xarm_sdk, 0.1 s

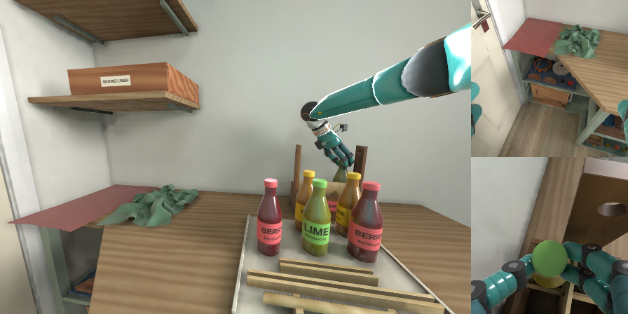R 388 -742 177, -32 -49 -81, -84 54 1, 19, tips 0 -19 145, 12 19 147, -12 16 146. L 416 295 374, 70 -45 -56, -55 -83 -3, 126, tips 0 75 145, 12 -74 147, -12 -74 147. Base. Head -39 9. Camera 181 -58 300, 77 -61 -16, -62 -78 0
right.set_servo_cartesian([387.9, -742.2, 177.4, 179.1, -36.0, -122.0])
right.set_gripper_position(127)
right.move_thumb(0.0, -18.5, 144.9)
right.move_index(11.5, 18.7, 146.7)
right.move_middle(-11.5, 16.1, 145.9)
left.set_servo_cartesian([416.3, 294.8, 374.1, -177.2, -56.0, -35.9])
left.set_gripper_position(850)
left.move_thumb(0.0, 75.1, 145.4)
left.move_index(11.5, -74.1, 146.5)
left.move_middle(-11.5, -74.1, 146.5)
base.move(0.0, 0.0, 0.0)
head.move(-38.5, 9.3)

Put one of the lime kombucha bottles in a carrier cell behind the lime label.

right.set_servo_cartesian([388.7, -742.8, 177.4, 179.2, -36.0, -122.0])
right.set_gripper_position(29)
right.move_thumb(0.0, 3.8, 135.1)
right.move_index(11.5, -3.2, 136.9)
right.move_middle(-11.5, 3.2, 141.0)
left.set_servo_cartesian([416.2, 295.3, 374.3, -177.2, -56.0, -35.9])
head.move(-38.4, 9.4)
